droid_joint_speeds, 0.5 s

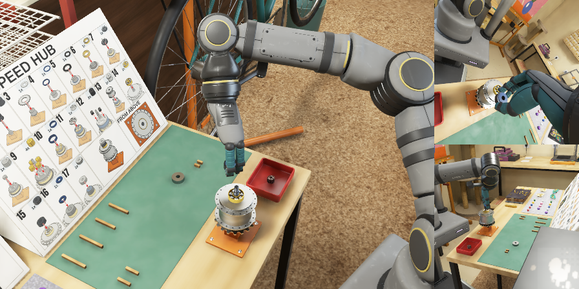R joints -140 -58 -88 79 -22 103 -95, 407 119 149, 1 -1 -100, -80 60 -1, 19, tips 13 23 105, 20 54 105, 5 54 105. Torso joints 440. Camera 14 538 722, 53 -51 -68, -69 -72 1

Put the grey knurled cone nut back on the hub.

[0.04, 0.06, 0.03, 0.15, 0.07, -0.08, 0.00, 0.95, 0.000, 0.000, 0.000, 0.000, 0.000, 0.000, 0.000, 0.000, 0.000, 0.002]
